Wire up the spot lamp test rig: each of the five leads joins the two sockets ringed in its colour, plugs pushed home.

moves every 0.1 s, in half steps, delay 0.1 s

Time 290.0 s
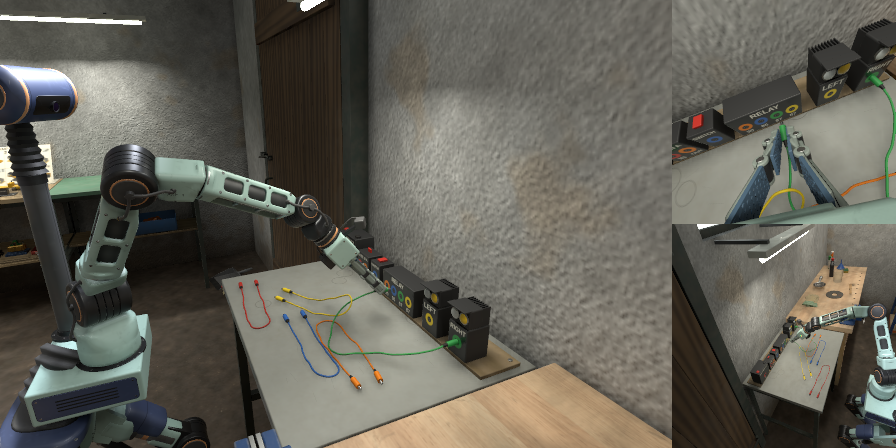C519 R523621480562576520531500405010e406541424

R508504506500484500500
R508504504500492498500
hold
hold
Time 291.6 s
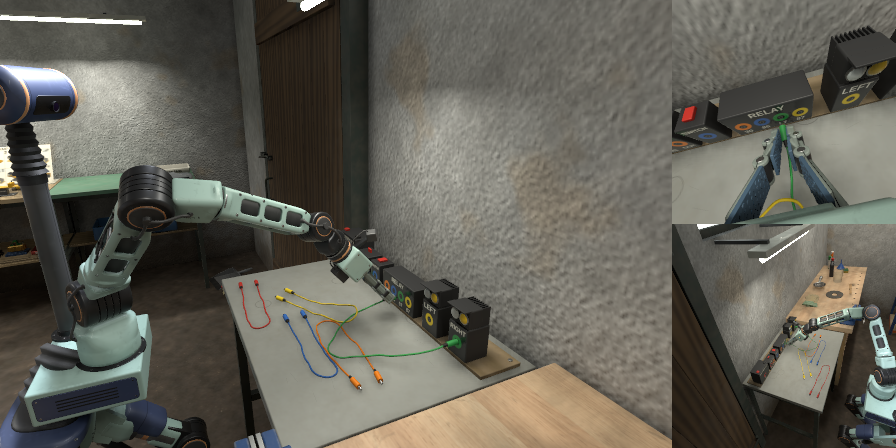C519 R529630483561575525538500408010e415549422

R522498510
R524496512
R528496514
R528494514
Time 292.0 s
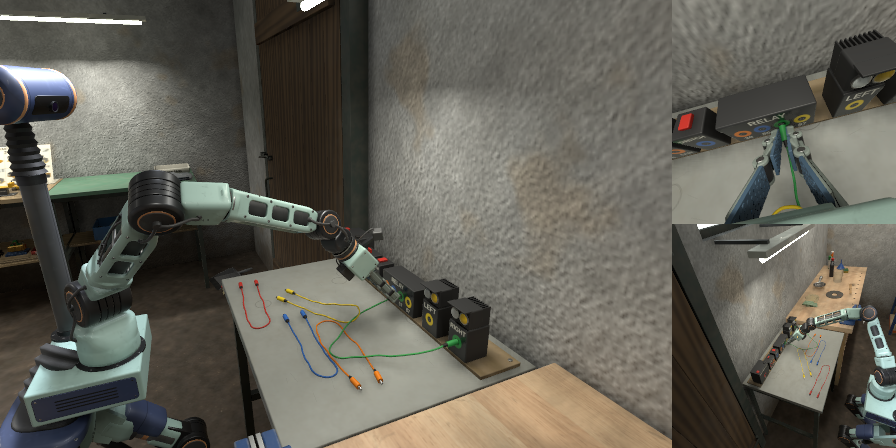C519 R532629484560577524538500408010e419551424

R524494512
R522496512
R520498510
R508498504
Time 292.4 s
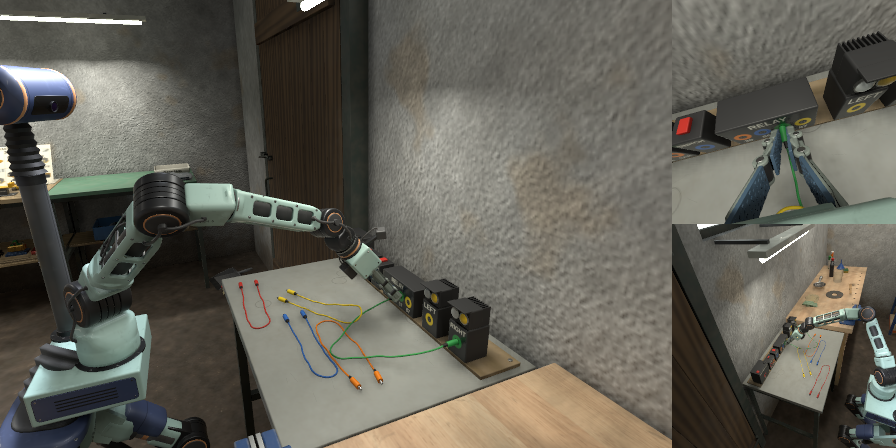C519 R533629484559577524538500407010e419551424

R496498498e488494490
R494498498e492496490
Re496498496
hold
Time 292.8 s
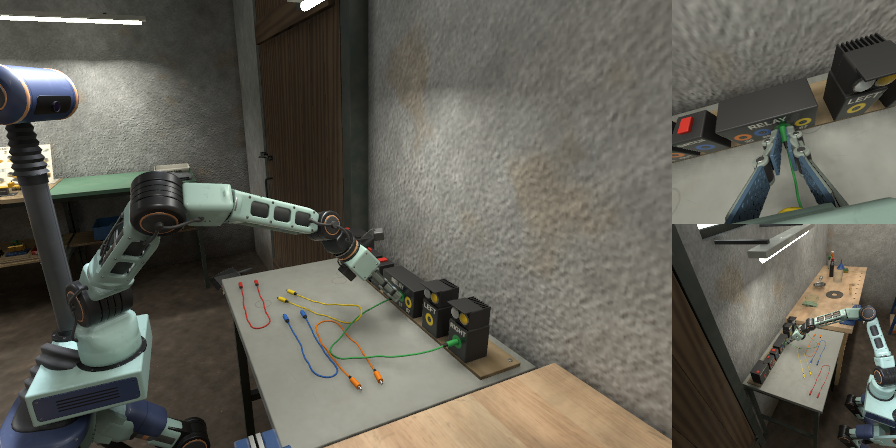C519 R532629484561575525538500408010e418550423

hold
R500498500
hold
hold
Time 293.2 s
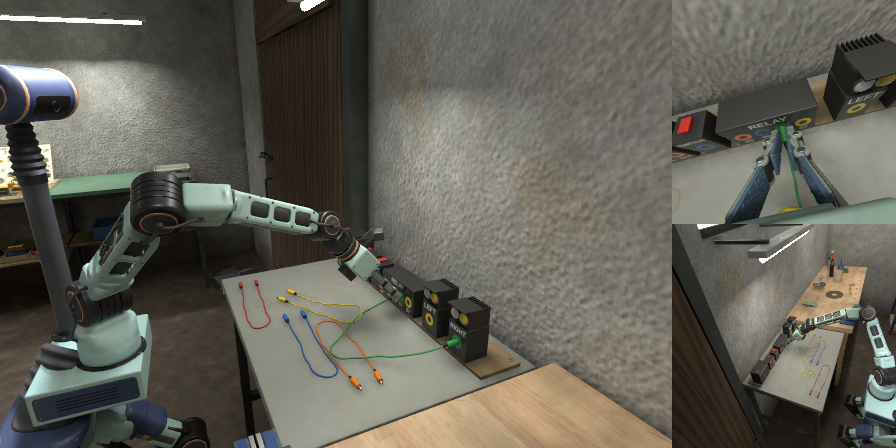C519 R532629484561575525538500408010e418551423

hold
R500500500
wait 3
R500500500500500500517
hold
hold
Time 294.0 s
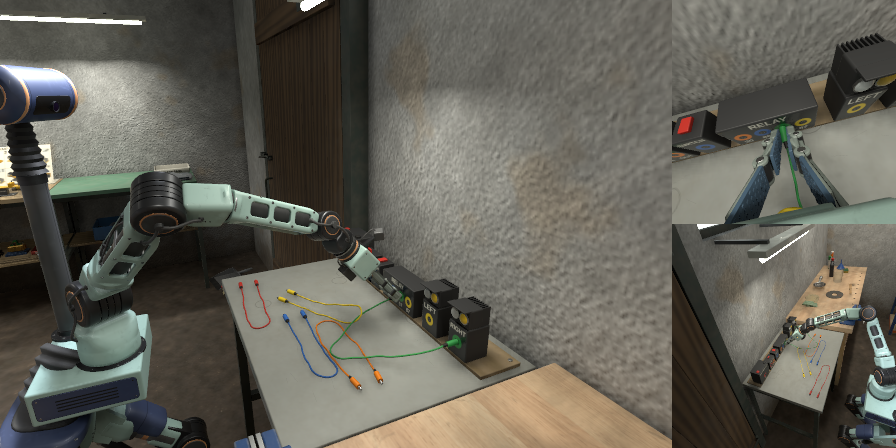C519 R533629484561575525538500408019e418551423

hold
hold
R492490498
R482474496
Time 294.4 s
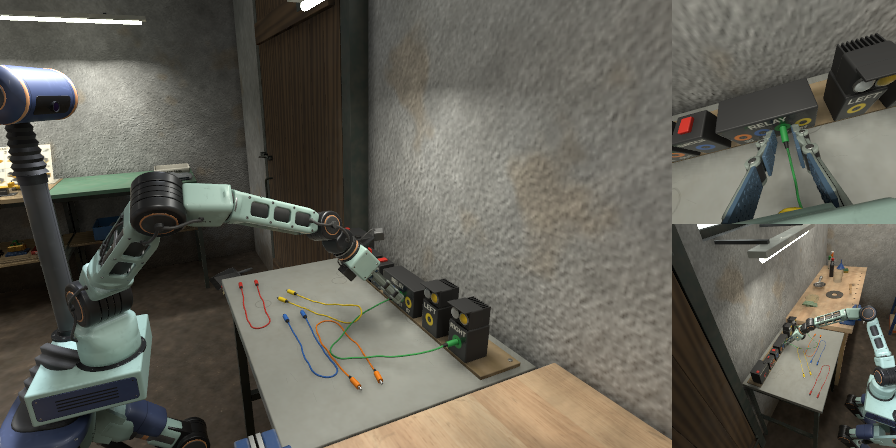C519 R532629484561575525538500408028e417550423

R458460500498486504500
R434452509496466508500
R422460513492450512500
R418470519486438518500e511552440
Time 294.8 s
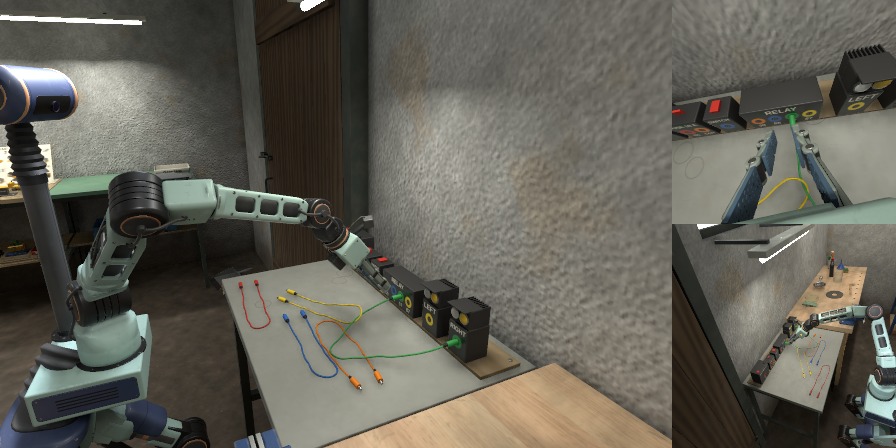C519 R519620485551579534557499418028e411551413

R422484521480434524500
R424492519476432526500
R426498521474432520500
R426502521474430514500
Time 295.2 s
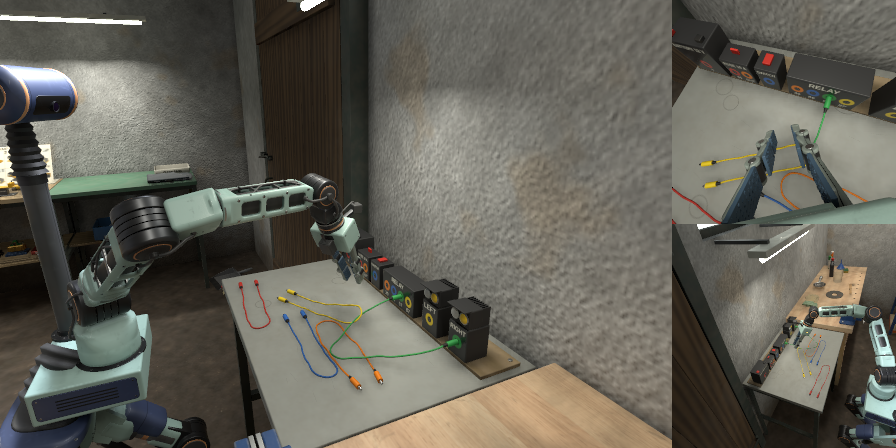C519 R503617489519591537589499455028e418559411

R426504521480428508500
R428508521492428504500e524528500
R428510521504428504500e524544482
R430512521516430504500e524554474
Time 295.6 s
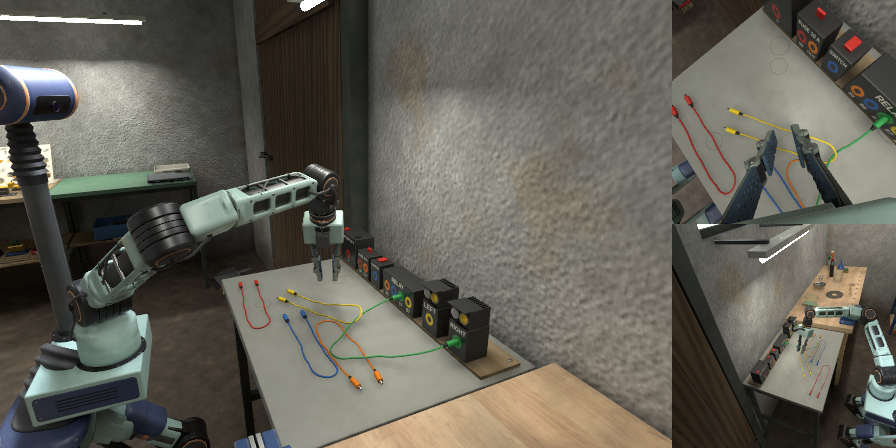C519 R487618494497594534600500507028e423564412

R434514521524432508500e526566474
R436518521528432512500e536576484
R442522519524436514500e542574502
R446526517518438512500
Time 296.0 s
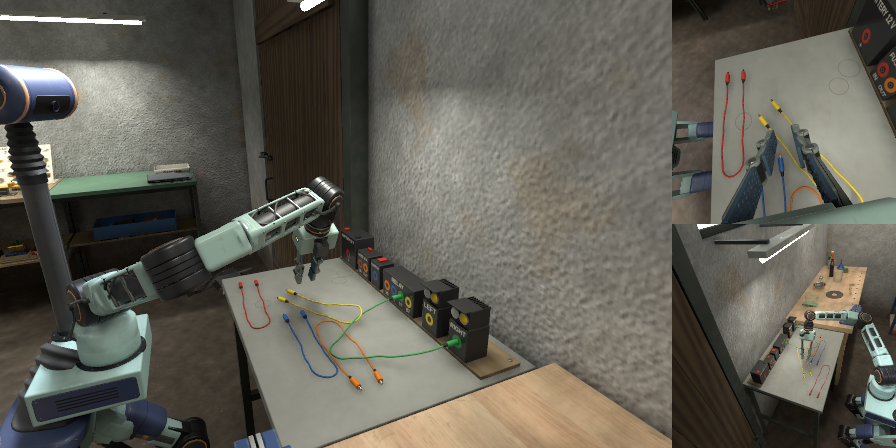C519 R473622498471585543584501555028e430579408

R456526514512446510500
R470524510506458506500
R482520506502474502500
R488518504500488500500
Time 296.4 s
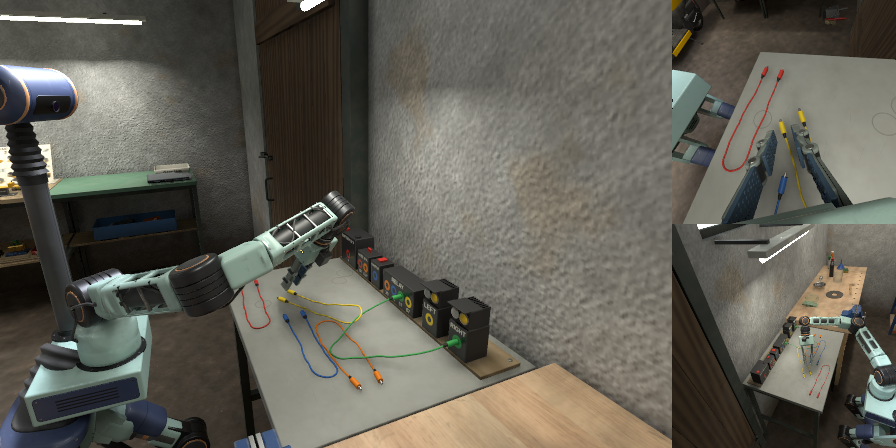C519 R466627500454581536562500579028e437586414

R494514500500496500500
R500508500
hold
R500502500
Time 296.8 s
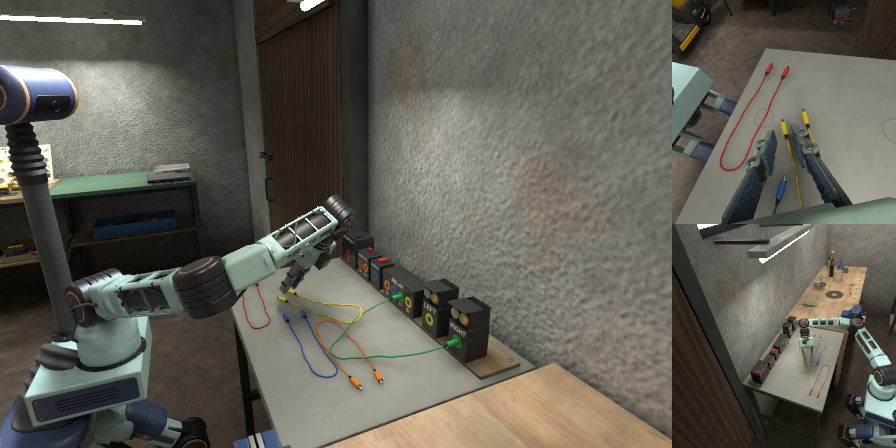C519 R465629500453581535560500580028e437587414

hold
R500500500
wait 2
R500502500
R496508502
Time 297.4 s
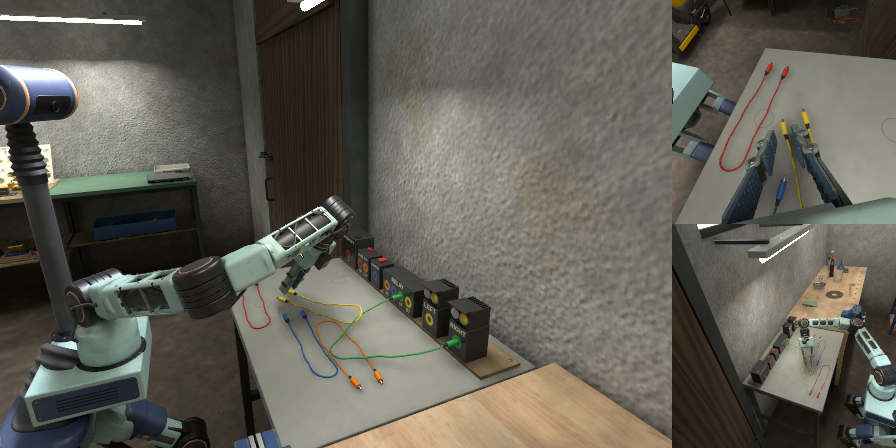C519 R465630500453581535560500580028e437587414

R490518506
R486534510
R484544510e504526492
R488538508
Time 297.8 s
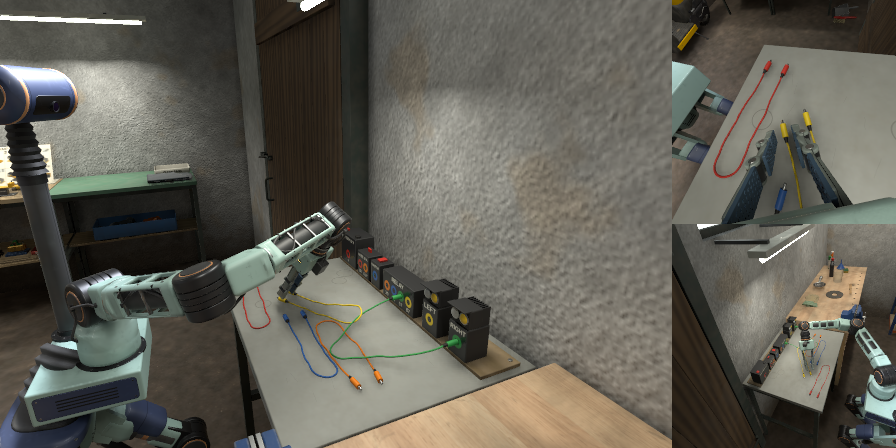C519 R462636502453581535560500580028e437591412

R494526506
R496514502
R498506500
hold
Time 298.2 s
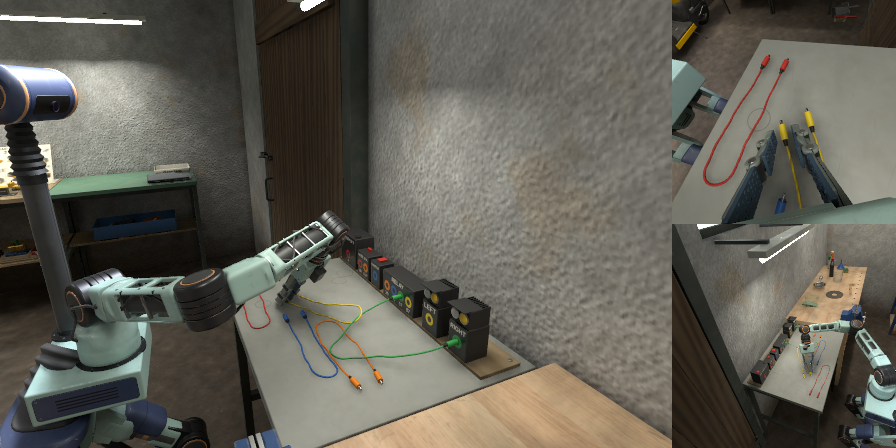C519 R461639503454581535560500580028e437592411

hold
R500506500498498500490
R500506500498498500490
R500506500500500500490
R498506498500500500477
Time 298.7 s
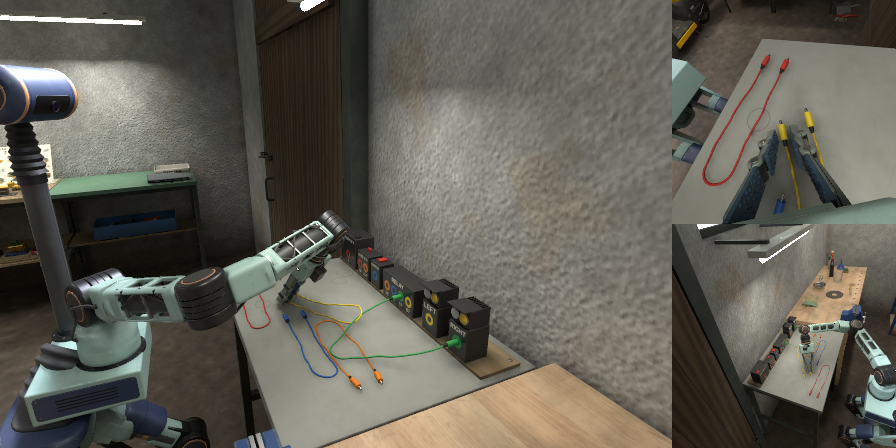C519 R461639503453581535560500580018e437592412

hold
hold
hold
hold
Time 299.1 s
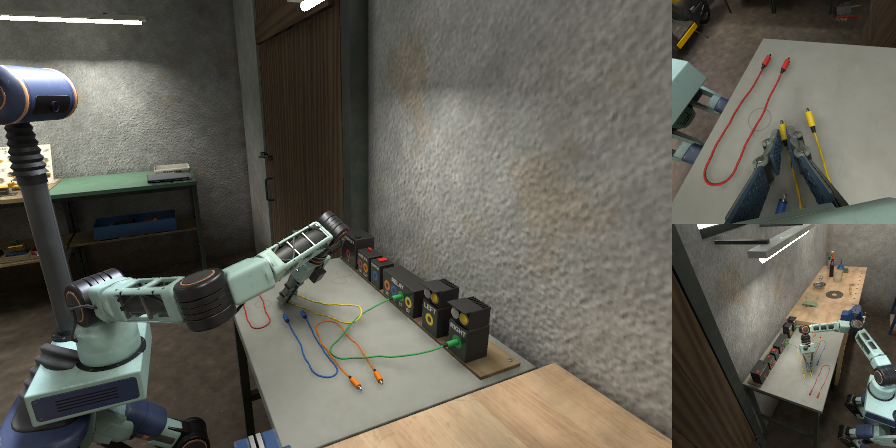C519 R461640503453581535560500580010e437592411

R506496498
R512482494
R524458480
R542436464
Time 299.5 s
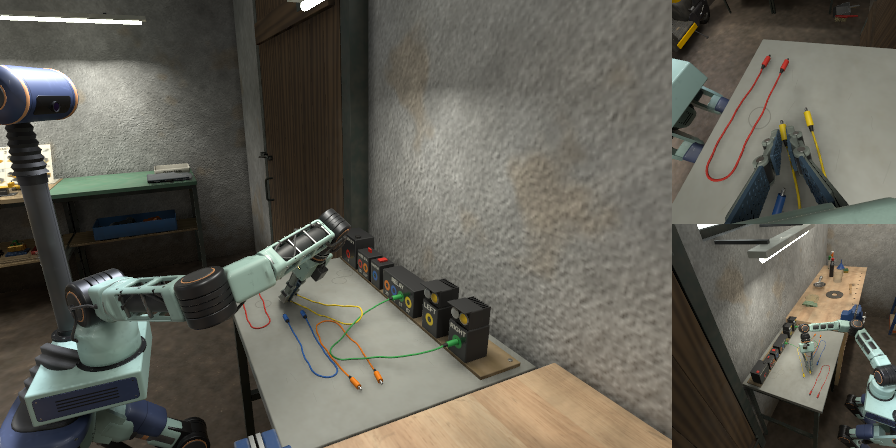C519 R464635501453581535560500580010e437590412

R560428451500512500500
R571432443500532500500e486474490
R579442437498548500500e474480474
R581456435500560500500
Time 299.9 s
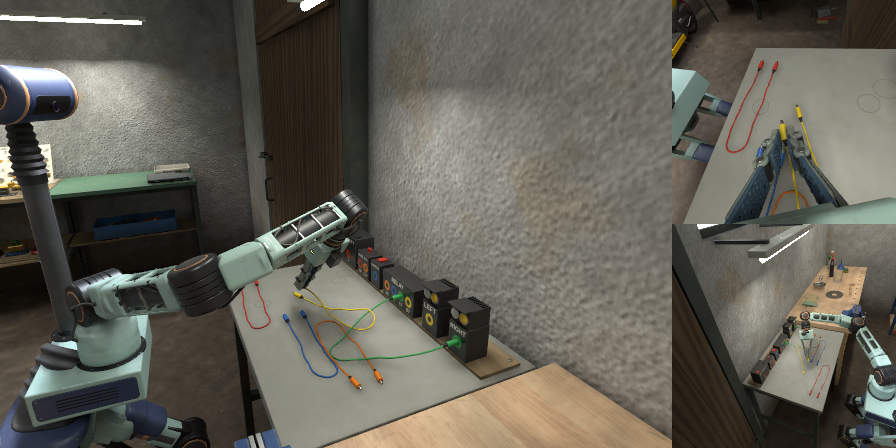C519 R479621489462581544575500566010e434584411

R579468437500568500500
R577476437500570498500
R573484443500568498500
R571490445498570500500
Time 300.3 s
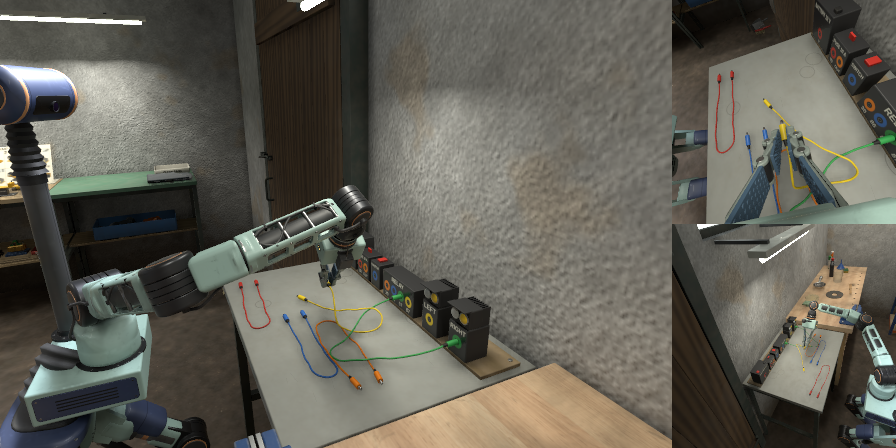C519 R496615475488581557598500520010e425579402

R568494449498568500500e458480468
R568498449500568498500e460480472
R566500451500568498500e460474478
R566502453500570498500
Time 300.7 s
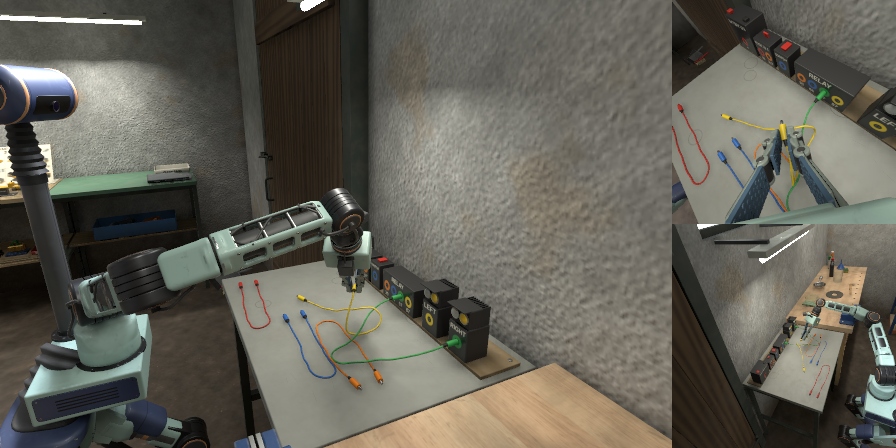C519 R511614464518582555595500468010e417574396

R564506457500570498500
R566510457500570500500
R564514461498568500500
R562516469498564498500e498456536
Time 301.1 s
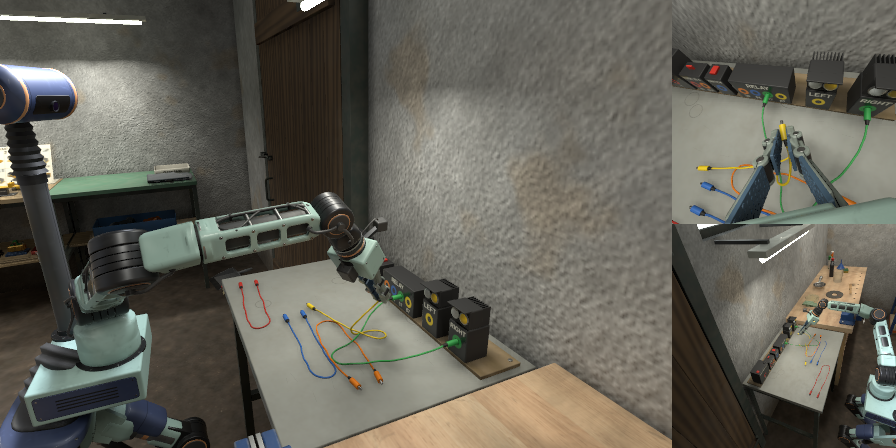C519 R525616455543582539567501426010e412565399

R552516478498554498500
R542516486500540500500
R532514494500526500500
R522512500498514500500
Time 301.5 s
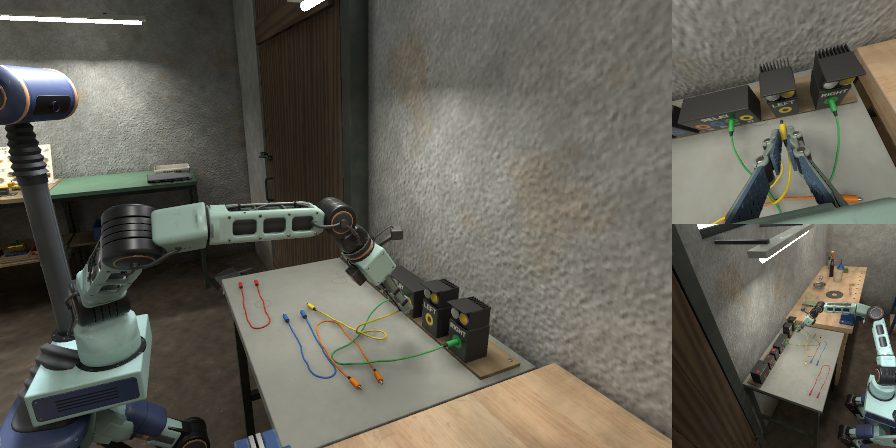C519 R535620451553582524540501408010e414559406

R514506502
R506504502
R502502500
hold
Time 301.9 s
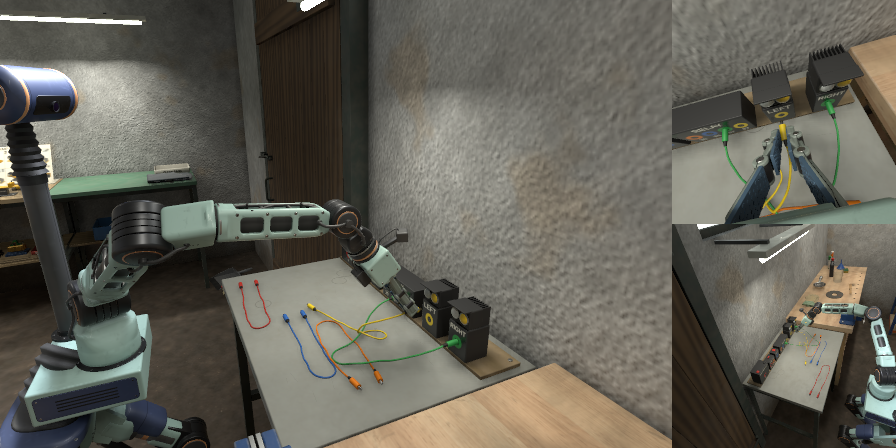C519 R537621451554582522538499408010e416559408

hold
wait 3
R500512502
R502526502
R506532502
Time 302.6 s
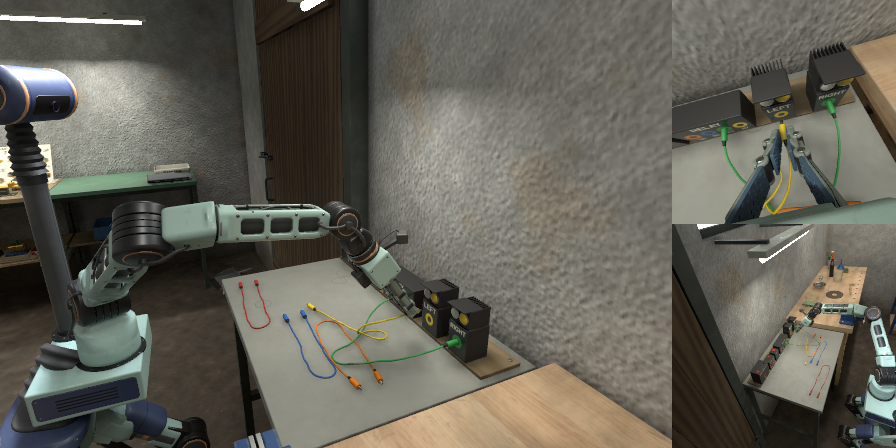C519 R537623452553582522538499408010e416560408

R508532504
R512528506
R518520508
R520508508
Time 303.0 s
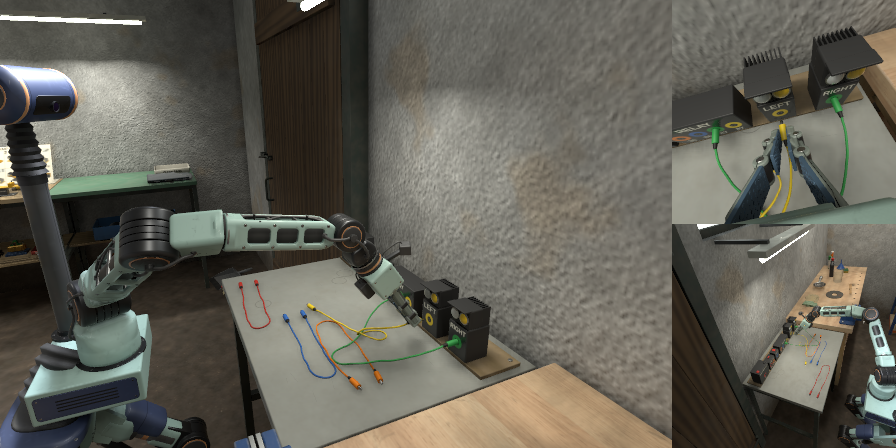C519 R540629453553582522538500408010e420563408

R520500508
R520498510
R522500510500500498500
R522498512
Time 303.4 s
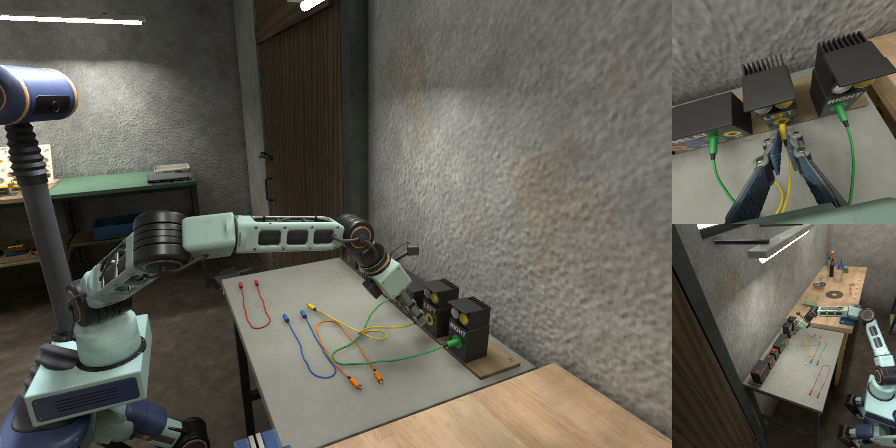C519 R543629454553582522538500408010e423565411

R526496516
R526496516e516516506
R522494516e512514502
R522496516e508508502
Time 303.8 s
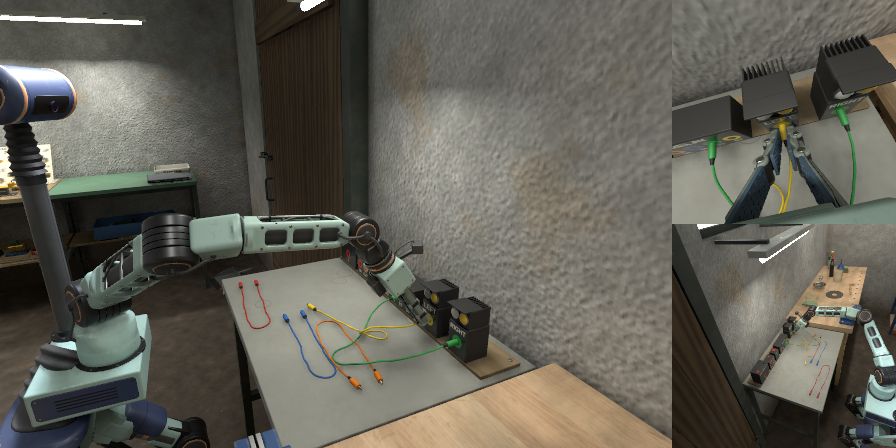C519 R544629455551583520538499407010e426567413

R520498514e502504500
R508500508
R498498500
R496498500
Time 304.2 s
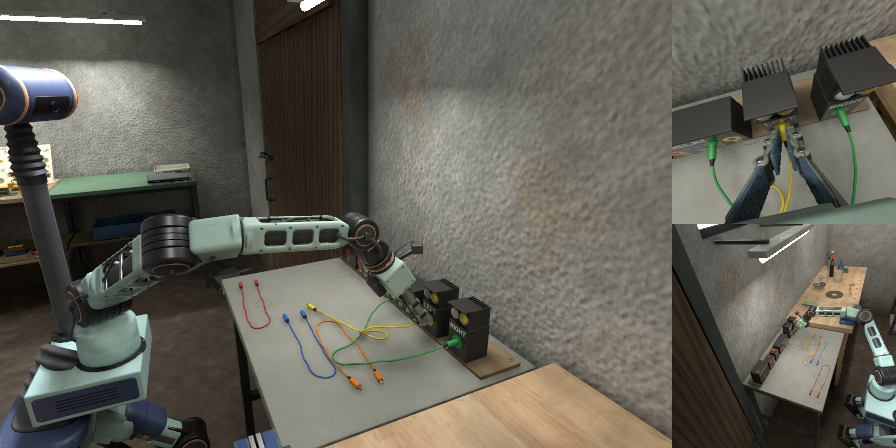C519 R545629455553582521538499408010e424566411

hold
R496498502
hold
R500500500500500500500
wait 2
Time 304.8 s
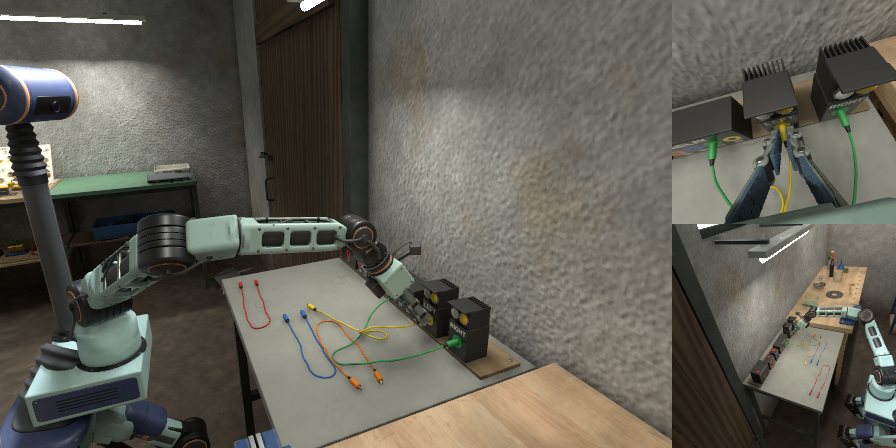C519 R545629455554581522538499408010e424566411

hold
R498500500500500500517
hold
hold
hold
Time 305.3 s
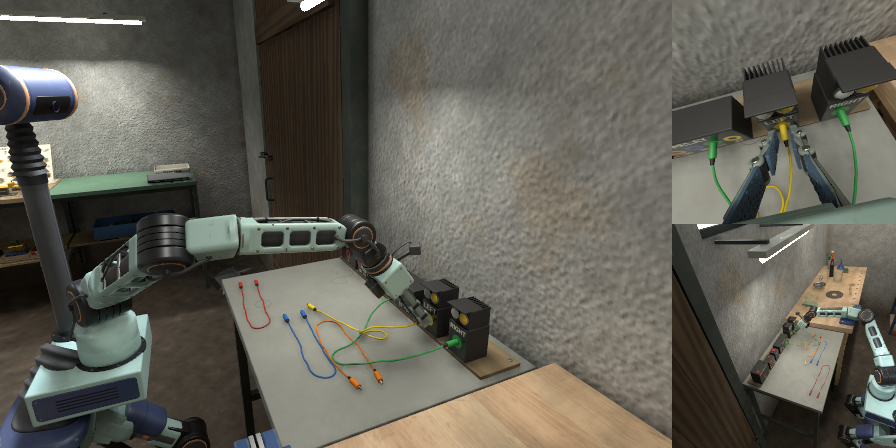C519 R544629455554581522538499408028e424566411

R500498498
R492486500
R480470500500498502500
R454456512500482504500
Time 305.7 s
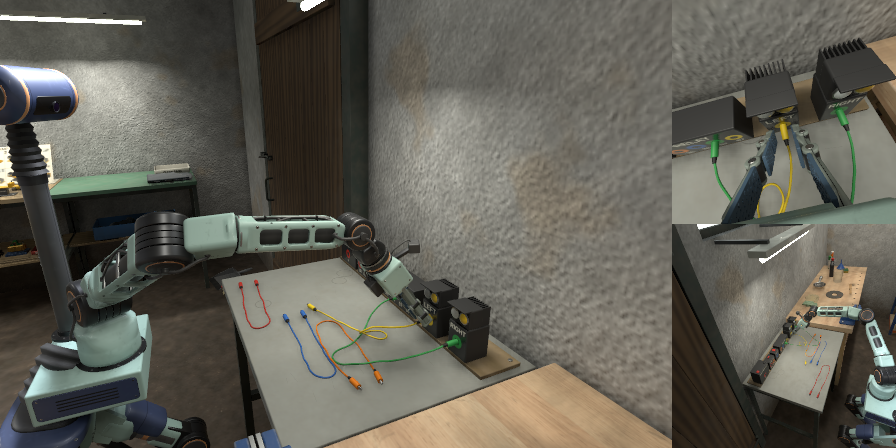C519 R542626455554582522539499408028e422564410

R430452525498460506500
R418462535490444514500
R420476541482436522500e520518506
R424490545478432524500e536518526
